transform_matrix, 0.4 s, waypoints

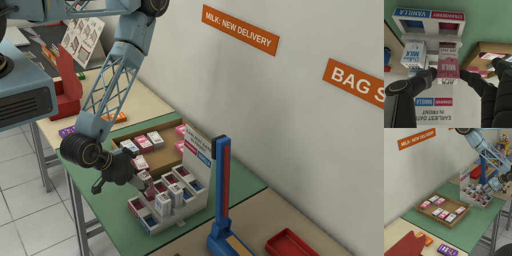R 438 -25 146, 67 -2 -74, 6 100 3, 41, tips 0 -33 176, 30 95 176, 0 31 178, -30 95 176. Camera -39 -698 925, 59 57 -57, 73 -67 8
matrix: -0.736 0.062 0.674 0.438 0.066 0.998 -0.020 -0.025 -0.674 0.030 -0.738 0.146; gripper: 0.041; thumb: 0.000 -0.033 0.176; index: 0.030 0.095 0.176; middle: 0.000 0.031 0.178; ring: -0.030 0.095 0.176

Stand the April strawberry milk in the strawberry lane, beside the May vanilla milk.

matrix: -0.703 0.062 0.709 0.442 0.057 0.998 -0.030 -0.026 -0.709 0.020 -0.705 0.134; gripper: 0.026; thumb: 0.000 -0.024 0.174; middle: 0.000 0.017 0.174; ring: -0.030 0.096 0.176
